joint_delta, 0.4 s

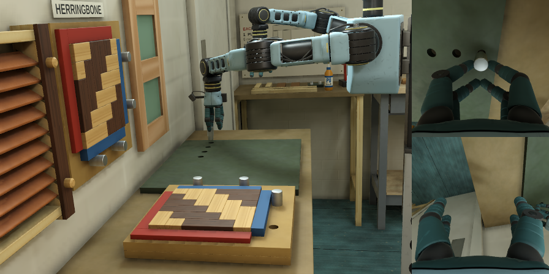R joints 106 45 -93 95 102 -97 -40, 493 -197 248, 0 0 -100, 0 100 0, 112, tips 19 -66 131, 19 66 131, -19 66 131, -19 -66 131. L joints 87 9 -99 51 -87 81 -36, 593 72 81, 0 0 -100, 22 -98 0, 20, tips 18 19 130, 19 -17 131, -19 -7 127, -19 7 127. Torso joints 748. Base. Camera -84 1612 462, 41 -88 -24, -91 -41 -7

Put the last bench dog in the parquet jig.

R501499501499501499500500 L577701494769521532562485t500492498i500513495m500502500r500498500 T499
